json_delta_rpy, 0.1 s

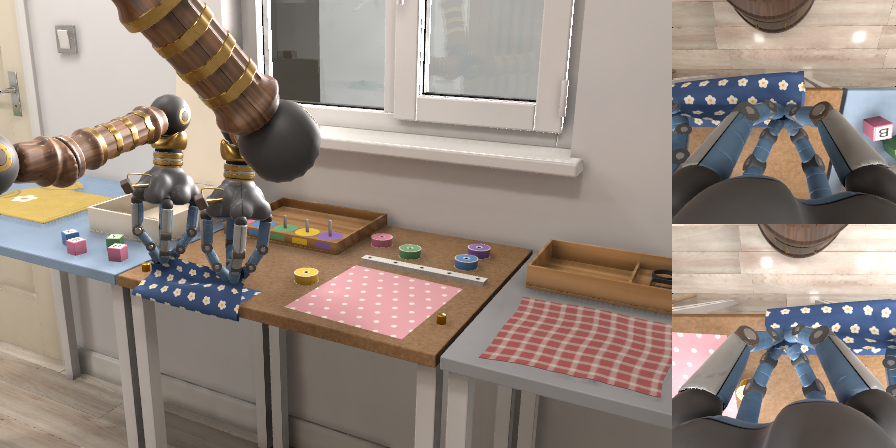R 586 -95 52, -19 -1 -98, 69 71 -14, 7, tips 0 -12 179, 13 0 179, 0 14 179, -13 1 179. L 589 86 56, -18 -1 -98, -69 71 12, 6, tips 0 13 179, 13 0 178, 0 -13 179, -13 0 179. Base. Camera -432 -914 560, 82 48 -30, 50 -87 0

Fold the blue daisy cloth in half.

{"right": {"position": {"x": 6.2, "y": 0.5, "z": -4.8}, "rotation": {"roll": 0.0, "pitch": 2.0, "yaw": 0.0}, "grip": 0.02}, "left": {"position": {"x": 7.7, "y": -0.1, "z": -6.1}, "rotation": {"roll": 0.0, "pitch": 2.2, "yaw": 0.0}, "grip": 0.01}}
